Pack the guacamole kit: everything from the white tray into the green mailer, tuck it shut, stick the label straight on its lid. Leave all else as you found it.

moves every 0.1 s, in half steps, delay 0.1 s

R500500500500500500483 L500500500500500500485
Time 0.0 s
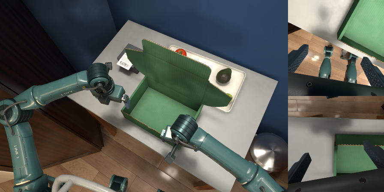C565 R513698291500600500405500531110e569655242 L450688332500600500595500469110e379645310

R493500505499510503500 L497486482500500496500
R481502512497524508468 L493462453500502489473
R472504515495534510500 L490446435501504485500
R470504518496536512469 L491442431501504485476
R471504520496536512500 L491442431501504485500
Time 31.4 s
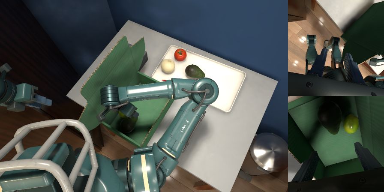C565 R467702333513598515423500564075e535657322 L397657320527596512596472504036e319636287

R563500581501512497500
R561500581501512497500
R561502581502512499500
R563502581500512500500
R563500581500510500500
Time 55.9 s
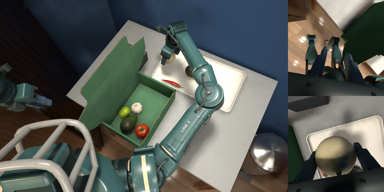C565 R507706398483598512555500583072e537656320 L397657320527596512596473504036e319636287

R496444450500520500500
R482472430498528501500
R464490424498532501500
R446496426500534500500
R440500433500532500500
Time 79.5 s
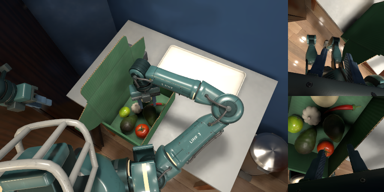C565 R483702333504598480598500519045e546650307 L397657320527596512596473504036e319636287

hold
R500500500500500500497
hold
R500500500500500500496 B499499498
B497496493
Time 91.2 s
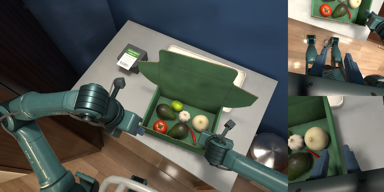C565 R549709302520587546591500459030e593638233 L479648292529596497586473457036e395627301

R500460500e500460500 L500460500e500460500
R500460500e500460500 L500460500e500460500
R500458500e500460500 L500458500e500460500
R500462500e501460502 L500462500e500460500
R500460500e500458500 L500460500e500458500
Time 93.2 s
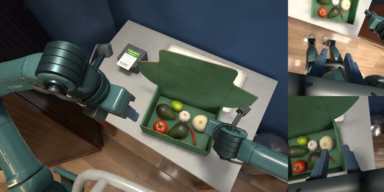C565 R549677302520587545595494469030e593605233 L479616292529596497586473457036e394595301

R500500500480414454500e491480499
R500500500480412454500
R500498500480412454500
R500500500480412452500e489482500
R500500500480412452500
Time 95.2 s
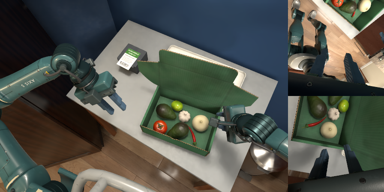C565 R549682308478589540495458591033e599613226 L463650309544583467590458515036e372622299

R512506510496506527500 L479536534476482494500
R514504509497506527500 L479534536476482494500
R520504507496506529500 L479534536476482494500
R528502506495508532500 L478534536476482492500
R541500506495508532500 L481532539476482492500
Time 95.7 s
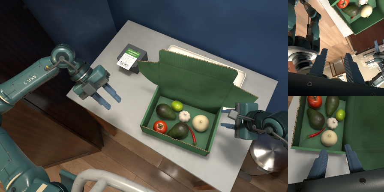C565 R553683310459583538510463592036e603620222 L458658318554573458583459537036e368628297

R553498503494508534500 L483528541476480492500
R562496500494510534500 L488528541476482494500
R570492499493510533500e506524483 L491526544478482493500
R570490499492508531500 L496524546479482495500
R565490501494508530500 L501524553477482496500e521506520
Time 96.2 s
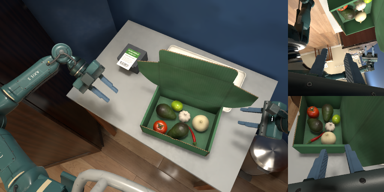C565 R571681310436567538530476592036e606631216 L454667331568558454571466561036e369633298

R557490504496506529500 L509524563474480495500e534504532
R552490508496504529500 L519524572473478496500
R542486514497504531500 L528522579471478498500
R534484517498504533500 L536518583473478497500
R523484521500502532500 L541514585476478499500
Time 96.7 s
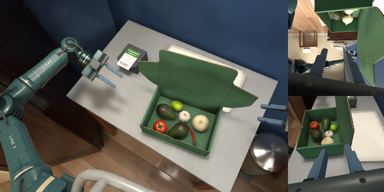C565 R584677313421547539539489591036e605637222 L460673351578543455556482581036e383637309

R516482524500500532500 L542512582476478499500
R509484524501500530500 L539510575478482500500
R508486521501500525500 L534510566480484499500
R506488517501500519500 L529508553483486500500
R504494509500500511500 L518504530
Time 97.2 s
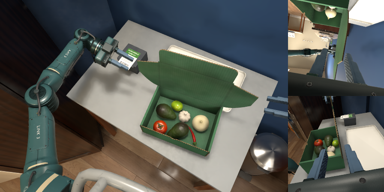C565 R587673319412526539541499591036e600644233 L469676370585535461542499591036e407644319

hold
hold
hold
hold
R473506514500500500496 L521512492500498500496
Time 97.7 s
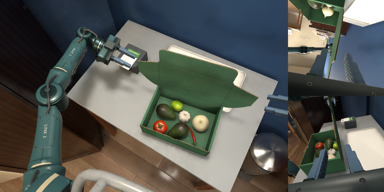C565 R587673319411524539541500591036e599645234 L470676371586534462541500591036e410644319

R448514526500500500484 L540524482500498500485
R442516527 L545526478e489500498
R455512522 L540518482
R475506512 L525508488
hold
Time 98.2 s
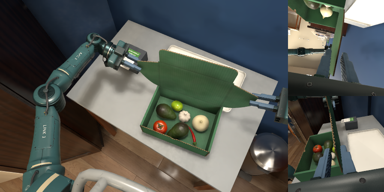C565 R576676325411524539540500592020e599646235 L480681367586534462540500591021e407645319

hold
R502500499500500500480 L498500501500500500479
hold
hold
hold
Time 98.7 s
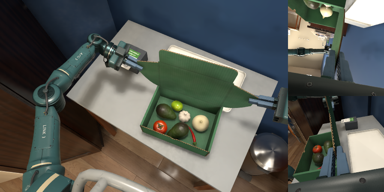C565 R576676325411524539540500591003e599646235 L480681367586534462540500592003e407645319

hold
hold
R495500493502514499500e520490462 L499500492500486500500
R488502485502528499500e535482423 L497500482502472499500
R483502479502534499500 L496500474501466497500
R483502479502536499500 L496500474501466497500
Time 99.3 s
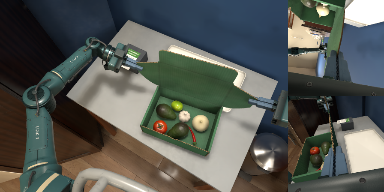C565 R574676323418524551553499585002e604643222 L479681364591534475527499596002e391642313

R482502481502536499500 L499500475501464497500
R482502481500536500500 L501500474499464498500
R481502484500536500500 L503502473499464498500
R479502484502536499500 L504502473501464497500
R479502484502534499500 L505502474501466497500
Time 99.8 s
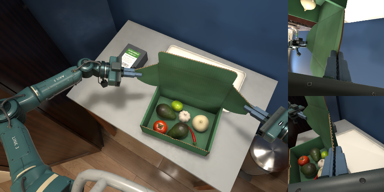C565 R570676317441523577579497561002e607643202 L478681358594533508492498600002e373641302

R480500486501534502500 L505502474499466498500
R479502491501532502500 L508502476499468498500
R477502491500530500500 L509502477501470497500
R478504493500530500500 L511502479501470497500
R476506494501534502500 L513502478501468497500
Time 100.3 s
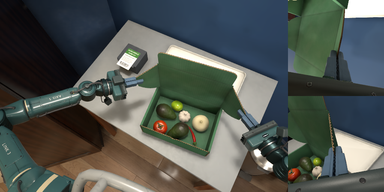C565 R565677314466521591593497536002e607648195 L479682352588532536462497593002e368640297

R476504494501534502500 L516504479501468497500
R477504496501534502500e486552520 L516504479501468497500
R476504499501534502500 L516504481501468497500
R477504500501534502500 L520504484499466496500
R477504502501534502500 L520504486499466496500e553530538
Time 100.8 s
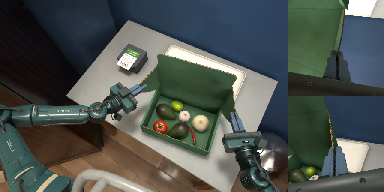C565 R558677312502519598600498499002e602667200 L483682345569529566431497573002e375642303

R475504503503534501500 L522504485501468497500e558530540
R475506501503534501500 L522506485500468496500
R475506501504534500500 L522508485502466495500
R475508501506534500500 L521508483504468494500
R477510500509532501500 L520510484506470493500
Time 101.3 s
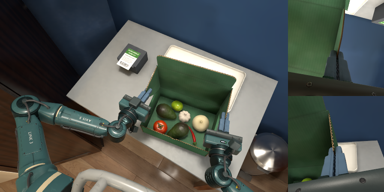C565 R552678312532515594595499468002e591682214 L487682341546526585412499548002e390650312

R478514493513526499500 L515516484512474491500
R479522484519516495500 L507522480519484488500
R483528477524508491500 L500530477525492486500
R485534472527502487500 L493534477527498487500
R488536468528498485500 L491538478530504489500
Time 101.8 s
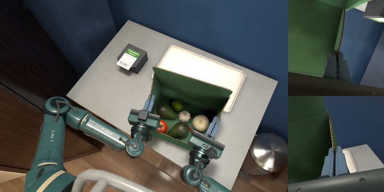C565 R546682309551497586586503449002e579694219 L488686335529508595404503529002e407663314

R490538469528494485500 L490540478531506490500e498546479
R491530478521494488514 L492532484523504493500e494542479
R494516490 L496518491510502498500
hold
hold
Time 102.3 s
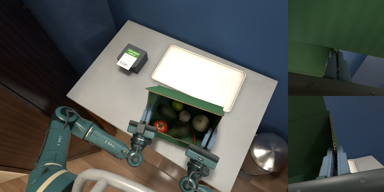C565 R544690303546471584588504453016e578696212 L486694331531481593406505533002e407673310

hold
hold
R485508472
R474514444499496498500
R486506447496488495503
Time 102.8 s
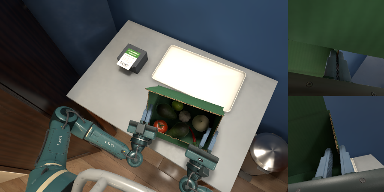C565 R543691301546473584588504453016e578697211 L486694331531481593406505533002e407673310

R507494467495480491504
R520488479493472488500
R525484482492470486503
R527482481492470486500
R527482481492468486500
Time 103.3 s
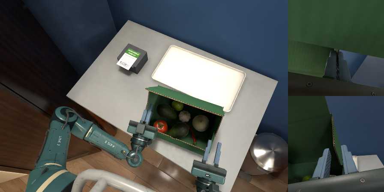C565 R545689290523475594596492474023e594681197 L486694330531481593406505533002e407673310

R527482481491468486500
R526484479491470486504
R524484480492470486500
R523482483491470486503
R520480486491474486500
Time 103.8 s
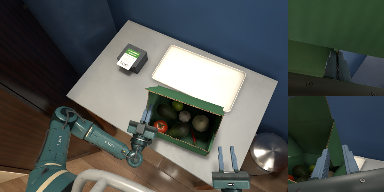C565 R552684285492482598598479504030e603656183 L486694330531481593406505533002e407673310

R516476492490476485500
R513468499485474484500
R508460505482474481506
R504452516479480480500
R497448527477484479500
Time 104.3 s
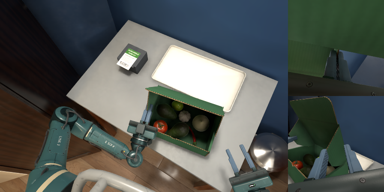C565 R555676284467499595589466531036e603638174 L486694330531481593406505533002e407673310

R492444529477484479500
R492446529479484478505
R497456525482490481500
R496466519486492486500
R495470515488492490500
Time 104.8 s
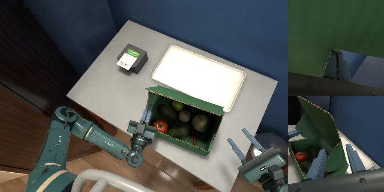C565 R554662291459524588577458548041e603637175 L486694330531481593406505533002e407673310

R494466517487490488503
R494456524483488483500e512532547
R496448527479486480503e514544576
R496446527477486479500
R492446529477486479504
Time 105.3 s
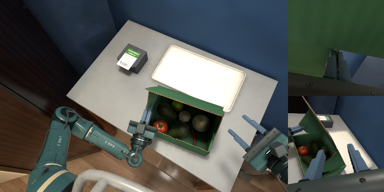C565 R552650297454544577564457563047e607645191 L486694330531481593406505533002e407673310

R486452531477488479500
R479466536476490477506
R465482543477494473500
R450498549478498472507
R442506554478502472500
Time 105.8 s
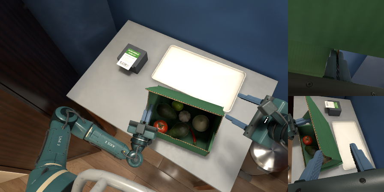C565 R546641307461569561549459577061e603643226 L486694330531481593406505533002e407673310

R440512557478502472507
R440512557480502471500
R441512553481502473504
R442514544484502476500
R444520532489502483500
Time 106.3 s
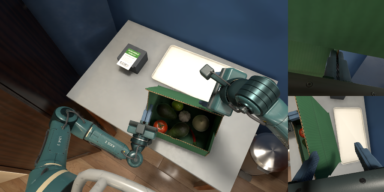C565 R530644322482587546540464584075e586631254 L486694330531481593406504533002e407673310

R446526516
R454532498496500500500
R466542479489500504500
R476548471486500508500
R483558472484500508500
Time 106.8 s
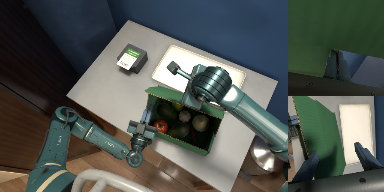C565 R519651323487591540539468586075e579632260 L486694330531481593406505533002e407673310

R486564480482500509500
R493570492482500509500
R497570503485500510500 L501500502
R503566514485500510500
R507560519486500508483
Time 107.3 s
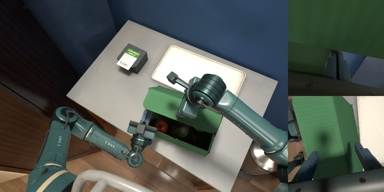C565 R516668319479595523540488591075e579642260 L486694330532482593406504533002e407673310

R507550519493502503500
R506538515498502501500
R504520511
hold
hold
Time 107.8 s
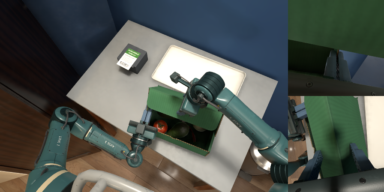C565 R517677322476596517541494591058e578646260 L486694330532482593406504533002e407673310

hold
hold
L501502502498500501514
hold
hold
hold
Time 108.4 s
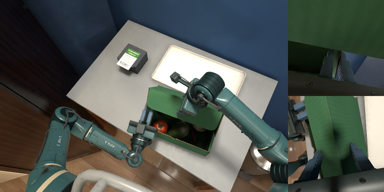C565 R517677322476596517541494591059e578646260 L486694330532483593406504533016e407673310

L498502490
L487508460e486528480
L473512440e467546463
L454510453e445536457
L442508484e424516458
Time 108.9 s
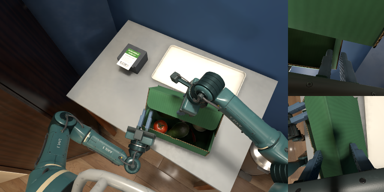C565 R517677322476596517541494591058e578646260 L483696323532483593406504533016e403678306

L431508516497502497500e408490460
R501508497506500498500 L431508537492504490500
R496524484519500493500 L447510542485506484500
R491538471530500489500 L466512539480508482500
R490544468533500485500 L475514540477510479500
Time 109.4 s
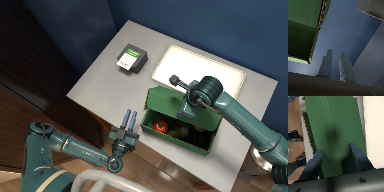C565 R516680320480595525541485590059e582648257 L466698328534488593408515535016e380672297

R490546469533500485500 L476516543476510477500
R491548471533500485500 L476518543475510475500
R492550473533500485500 L478518543475510475500
R493552477532500483500 L479516545475510475500
R495552481530500484500 L479516546475510475503
